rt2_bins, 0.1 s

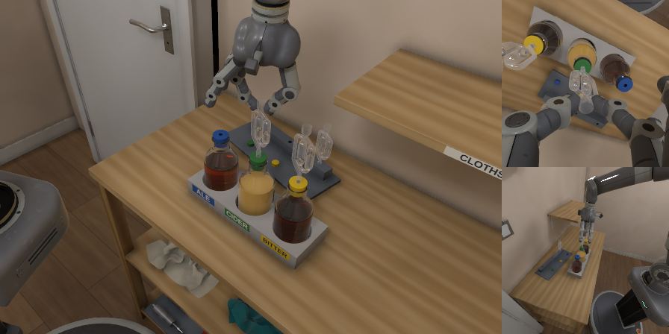R 408 -380 325, 9 4 -99, 7 100 5, 9, tips 0 -17 175, 30 96 176, 0 16 177, -30 94 176. Base. Camera -238 -528 754, 72 18 -67, 27 -96 3

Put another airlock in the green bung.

0 128 128 128 128 128 128 238 128 127 128 128 128 128 128 130 128 128 128 128 128 128 128
